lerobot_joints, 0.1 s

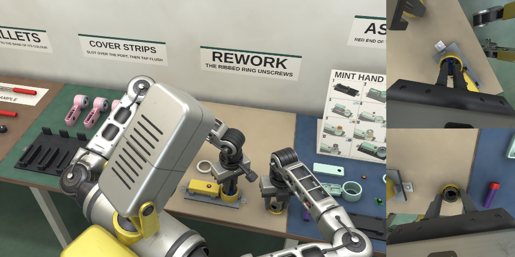R joints 88 40 -89 102 -92 90 -160, 445 -156 22, 0 0 -100, 67 -74 0, 45. L joints 113 9 -112 97 -68 70 146, 391 -16 53, 1 0 -100, -91 41 0, 13. Torso joints 286. Base. Camera -225 -417 1004, 55 48 -69, 63 -78 -4
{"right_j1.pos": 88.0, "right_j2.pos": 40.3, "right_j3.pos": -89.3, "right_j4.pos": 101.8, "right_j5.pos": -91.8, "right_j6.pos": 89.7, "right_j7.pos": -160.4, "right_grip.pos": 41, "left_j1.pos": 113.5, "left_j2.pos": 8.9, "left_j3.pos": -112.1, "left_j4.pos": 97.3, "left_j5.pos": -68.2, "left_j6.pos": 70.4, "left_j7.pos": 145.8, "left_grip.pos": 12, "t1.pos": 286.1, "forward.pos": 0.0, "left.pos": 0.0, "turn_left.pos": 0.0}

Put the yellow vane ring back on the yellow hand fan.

{"right_j1.pos": 88.1, "right_j2.pos": 40.2, "right_j3.pos": -89.2, "right_j4.pos": 101.6, "right_j5.pos": -91.6, "right_j6.pos": 89.8, "right_j7.pos": -160.5, "right_grip.pos": 28, "left_j1.pos": 111.9, "left_j2.pos": 8.4, "left_j3.pos": -113.4, "left_j4.pos": 97.3, "left_j5.pos": -69.6, "left_j6.pos": 68.9, "left_j7.pos": 146.1, "left_grip.pos": 7, "t1.pos": 285.4, "forward.pos": -0.1, "left.pos": -0.1, "turn_left.pos": 0.0}
